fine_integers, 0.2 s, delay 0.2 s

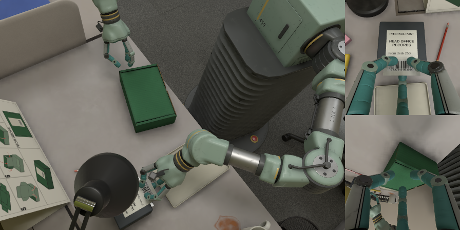R 594 -124 869, -10 49 -86, -99 3 14, 35, tips 0 -26 147, 22 13 147, -22 13 147. L 675 323 845, 64 8 -76, 49 -81 32, 22, tips 0 18 147, 17 -10 147, -17 -10 147. Base. Camera 763 448 1660, -28 -36 -89, -91 39 13
59434,-12416,86930,-19079,20435,6449,3532,0,-2603,14663,2191,1276,14675,-2211,1289,14682,67514,32349,84530,26810,9025,10114,2209,0,1842,14697,1701,-970,14681,-1659,-951,14692,0,0,0

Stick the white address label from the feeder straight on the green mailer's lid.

59411,-12426,86919,-19079,20434,6446,3589,0,-2627,14670,2222,1278,14706,-2238,1316,14693,66962,32280,84995,26810,9026,10108,588,0,870,14692,963,-540,14678,-904,-527,14687,0,-3,2
